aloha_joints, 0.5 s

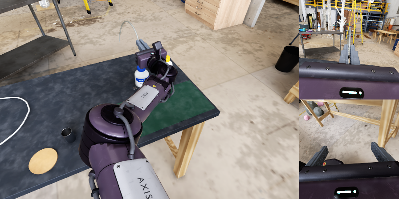R joints 41 51 -59 89 -55 32 -144, 455 -80 21, -9 90 -43, 98 0 -20, 110. L joints 81 51 -110 56 25 -57 -83, 742 600 238, 65 75 13, 75 -66 0, 4. Torso joints 726. Camera 154 328 593, 63 25 -73, 36 -93 -1
[1.407, 0.897, -1.917, 0.975, 0.431, -0.996, -1.453, 0.04, 0.718, 0.883, -1.029, 1.553, -0.968, 0.565, -2.521, 1.00, 0.726]

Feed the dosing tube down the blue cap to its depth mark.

[1.302, 0.839, -1.879, 0.875, 0.395, -0.962, -1.373, 0.00, 0.718, 0.884, -1.029, 1.554, -0.968, 0.565, -2.521, 1.00, 0.726]
